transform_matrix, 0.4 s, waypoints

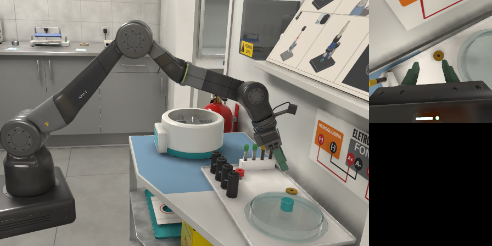R 722 -396 85, 39 -31 -87, -60 -80 1, 50. Base. Camera -16 -1128 532, 45 83 -32, 88 -46 5
matrix: 0.697 -0.605 0.385 0.722 -0.521 -0.796 -0.306 -0.396 0.492 0.013 -0.870 0.085; gripper: 0.050
base: 0.000 0.000 0.000

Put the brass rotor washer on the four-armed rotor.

matrix: 0.674 -0.624 0.396 0.733 -0.535 -0.782 -0.320 -0.438 0.509 0.004 -0.861 0.044
